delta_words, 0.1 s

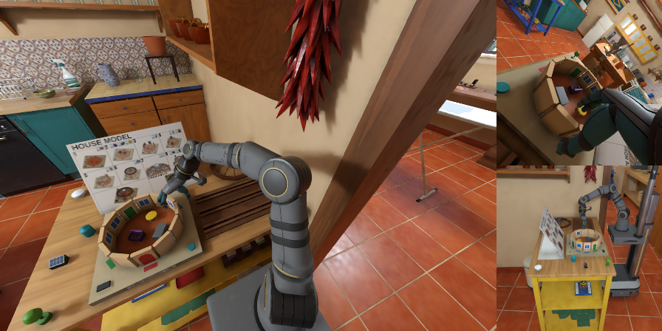R -259 495 373, -2 100 1, -89 -1 -45, 67, tips 12 0 104, 18 79 105, 4 80 106. Base. Camera 614, 0 65 76, 100 0 0

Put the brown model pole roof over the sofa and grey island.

R right 13 up 6 away 36 cw 10 open 1t500500500i500500500m500500500 B500500500
